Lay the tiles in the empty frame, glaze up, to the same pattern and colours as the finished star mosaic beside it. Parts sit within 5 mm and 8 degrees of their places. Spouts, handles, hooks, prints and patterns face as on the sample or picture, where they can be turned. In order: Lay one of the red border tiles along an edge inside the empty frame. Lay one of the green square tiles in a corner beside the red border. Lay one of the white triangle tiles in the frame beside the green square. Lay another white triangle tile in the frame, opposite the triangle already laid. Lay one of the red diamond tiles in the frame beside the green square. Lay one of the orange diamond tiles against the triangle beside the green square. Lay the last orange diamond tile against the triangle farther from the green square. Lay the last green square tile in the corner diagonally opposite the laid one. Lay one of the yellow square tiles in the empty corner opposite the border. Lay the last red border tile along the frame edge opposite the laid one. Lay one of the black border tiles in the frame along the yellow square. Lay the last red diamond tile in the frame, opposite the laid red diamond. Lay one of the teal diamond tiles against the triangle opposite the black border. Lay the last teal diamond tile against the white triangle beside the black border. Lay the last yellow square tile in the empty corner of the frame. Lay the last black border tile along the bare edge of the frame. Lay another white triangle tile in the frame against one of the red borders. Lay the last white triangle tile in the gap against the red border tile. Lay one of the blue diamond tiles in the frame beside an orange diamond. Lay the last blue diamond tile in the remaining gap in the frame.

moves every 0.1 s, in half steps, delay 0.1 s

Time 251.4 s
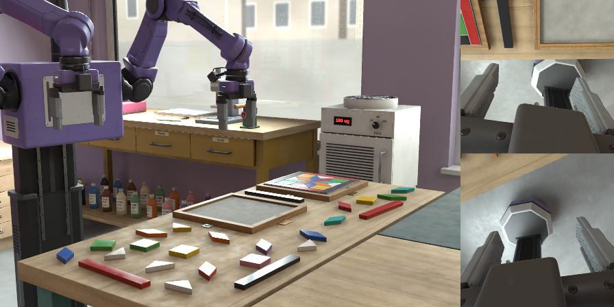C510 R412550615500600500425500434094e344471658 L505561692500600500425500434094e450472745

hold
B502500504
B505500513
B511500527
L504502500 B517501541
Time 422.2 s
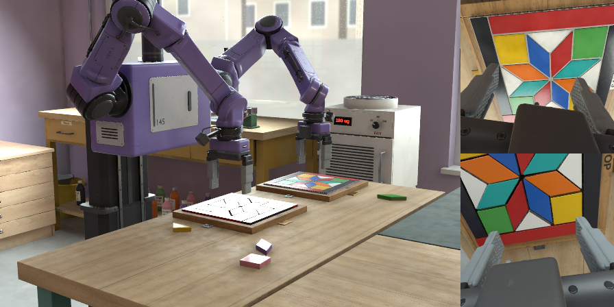C510 R499594637500600500579500439094e448482608 L563594718500600500439500579094e534493781

R443464370
R444466372
R448468377
R455472393
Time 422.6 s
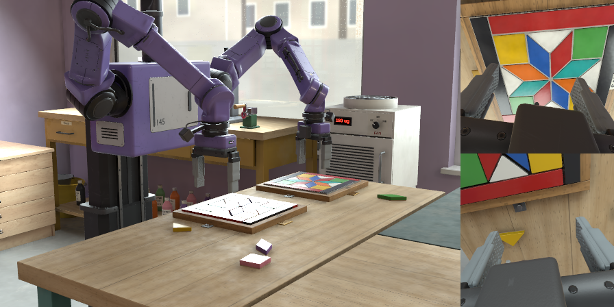C510 R491588617500600500579500439094e429482597 L563594718500600500439500579094e534493781

R462476412
R475482438
R485490463500500500500
hold
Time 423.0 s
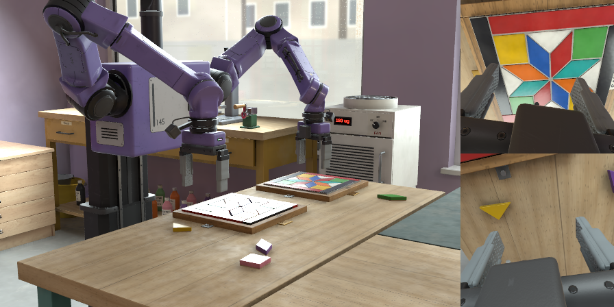C510 R485585604500600500580500439094e416484592 L563594718500600500439500579094e534493781

hold
hold
hold
hold
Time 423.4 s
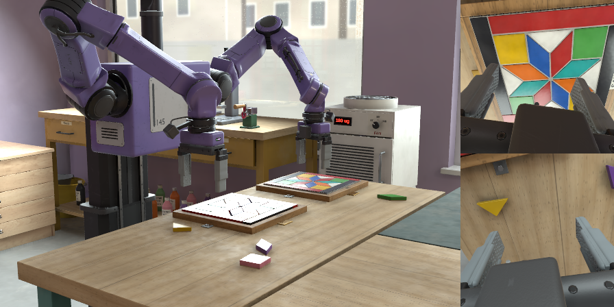C510 R485584603500600500580500439094e414485592 L563594718500600500439500579094e534493781

hold
hold
hold
hold
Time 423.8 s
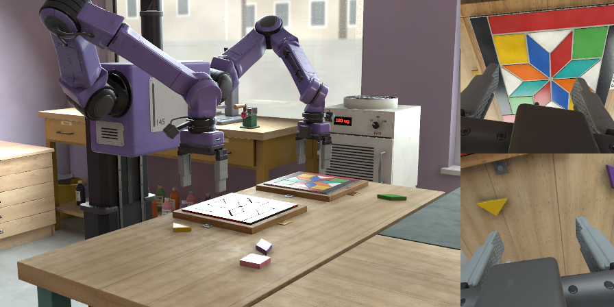C510 R485584603500600500580500439094e414485592 L563594718500600500439500579094e534493781

hold
hold
hold
hold
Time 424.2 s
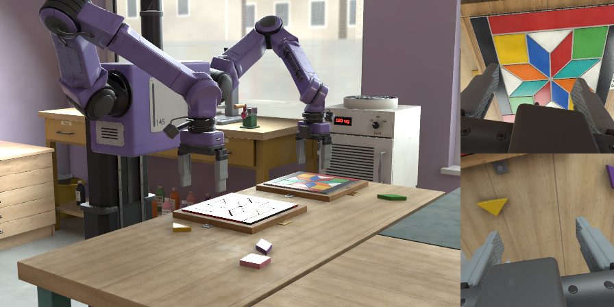C510 R485584603500600500580500439094e414485592 L563594718500600500439500579094e534493781

done
